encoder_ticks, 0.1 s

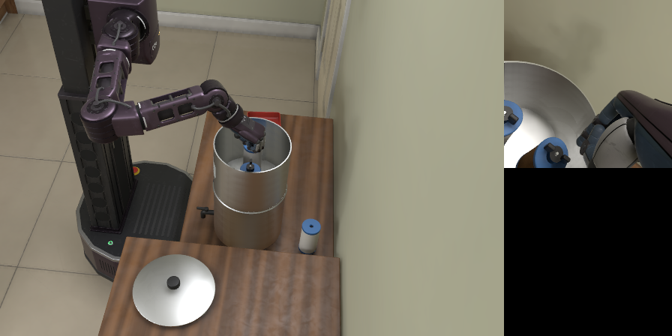R joints 86 88 -78 114 76 -64 28, 450 -374 272, 0 0 -100, 100 0 0, 0, tips 18 37 68, 15 39 104, 5 36 62, -8 33 56, -19 32 50. Torso joints 662. Base. Camera 521 -1445 1368, -4 67 -74, 99 11 4
3026,3052,1159,3342,2913,1320,2372,0,18,37,68,15,39,104,5,36,62,-8,33,56,-19,32,50,662,0,0,2048

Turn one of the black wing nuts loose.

2995,3025,1137,3367,2802,1317,2423,0,18,37,67,14,40,105,5,36,63,-8,33,56,-19,32,50,662,0,0,2048
